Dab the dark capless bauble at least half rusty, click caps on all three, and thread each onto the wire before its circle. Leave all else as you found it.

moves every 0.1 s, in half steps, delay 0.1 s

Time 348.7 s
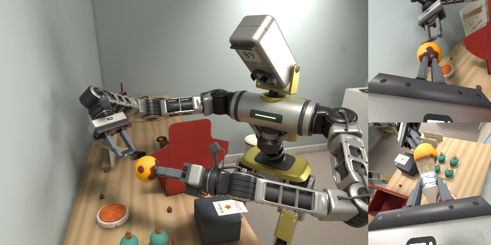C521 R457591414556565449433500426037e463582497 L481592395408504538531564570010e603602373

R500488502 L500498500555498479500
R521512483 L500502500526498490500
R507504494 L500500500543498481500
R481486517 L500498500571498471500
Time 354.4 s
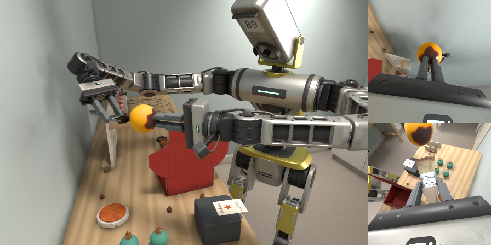C521 R447563422556565449433500426037e463555499 L481554396408504538494400495010e604551369

R502472500e500470502 L500474500e500472500
R500484500e499478504 L500484500e500482498
L500496500
hold
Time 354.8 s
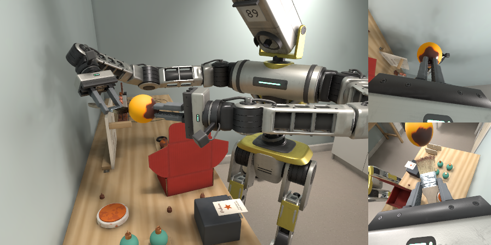C521 R448557422556565449433500426037e462549499 L481548396408504538494400495010e604545369

hold
hold
hold
B497500496
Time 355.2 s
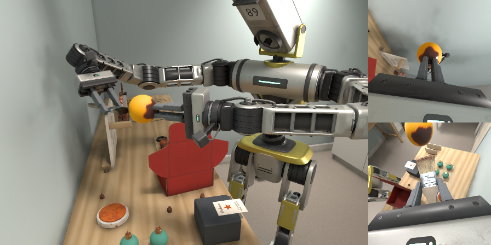C521 R448558422556565449433500426037e462549499 L481548396408504538494400495010e604546369

B491500487
B483500473
L499496506 B475501460
R499498506 L499498506 B467502448
